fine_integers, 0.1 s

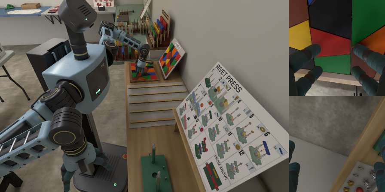R 249 -402 229, 0 0 -100, 73 68 0, 112, tips 19 -66 131, 19 66 131, -19 66 131, -19 -66 131. L 164 531 32, -27 6 -96, 32 -94 -15, 43, tips 19 30 131, 19 -30 131, -19 -30 131, -19 30 131. Base. Camera 486 -607 747, -18 75 -63, 97 23 0
24947,-40210,22914,-12472,-28790,47,11170,1858,-6586,13115,1857,6571,13121,-1857,6572,13121,-1857,-6572,13120,16410,53142,3203,-29620,-5205,3931,4349,1867,2980,13067,1857,-2989,13103,-1857,-2975,13094,-1857,3021,13111,0,0,0

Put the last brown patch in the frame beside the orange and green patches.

24939,-40216,22914,-12467,-28778,42,11170,1858,-6583,13116,1857,6567,13123,-1857,6567,13123,-1857,-6567,13123,16341,52959,3479,-29615,-5203,3923,4327,1867,2977,13063,1857,-3024,13108,-1857,-3010,13099,-1857,2996,13105,2,0,0
